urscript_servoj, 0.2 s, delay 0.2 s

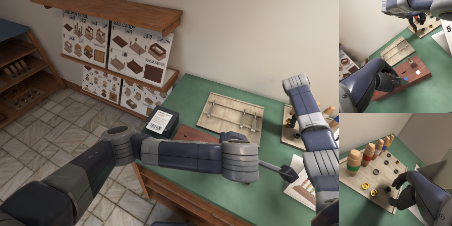R joints 38 62 -47 38 2 -98 99, 543 -541 73, -2 -3 -100, -38 -92 4, 31, tips 15 23 124, 24 70 125, 7 70 125, -10 40 66, -21 39 60. L joints -19 59 -71 95 20 -97 73, 353 -191 154, 2 -5 -100, -93 37 -4, 0, tips 16 -39 124, 17 -54 125, 7 -45 63, -10 -43 56, -22 -42 51. Torso joints 571. Base. Camera 111 1 648, 65 3 -76, 4 -100 0
servoj([0.6571, 1.0881, -0.8208, 0.6685, 0.0326, -1.7085, 1.7224]) # right
rq_move(172) # right
set_thumb([0.015, 0.023, 0.124]) # right
set_index([0.024, 0.070, 0.125]) # right
set_middle([0.007, 0.070, 0.125]) # right
set_ring([-0.010, 0.040, 0.066]) # right
set_little([-0.021, 0.039, 0.060]) # right
servoj([-0.3249, 1.0302, -1.2440, 1.6576, 0.3488, -1.6999, 1.2765]) # left
rq_move(255) # left
set_thumb([0.016, -0.039, 0.124]) # left
set_index([0.017, -0.054, 0.125]) # left
set_middle([0.007, -0.045, 0.063]) # left
set_ring([-0.010, -0.043, 0.056]) # left
set_little([-0.022, -0.042, 0.051]) # left
set_torso([0.571])
set_base([0.000, 0.000, 0.0000])

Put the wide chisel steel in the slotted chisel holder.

servoj([0.6565, 1.0886, -0.8207, 0.6675, 0.0326, -1.7077, 1.7226]) # right
rq_move(173) # right
set_thumb([0.015, 0.024, 0.125]) # right
set_index([0.024, 0.069, 0.125]) # right
servoj([-0.3296, 1.0386, -1.2327, 1.6198, 0.3575, -1.6761, 1.2573]) # left
set_thumb([0.018, -0.050, 0.120]) # left
set_index([0.018, -0.043, 0.121]) # left
set_little([-0.021, -0.041, 0.052]) # left
set_base([0.000, 0.000, -0.0003])
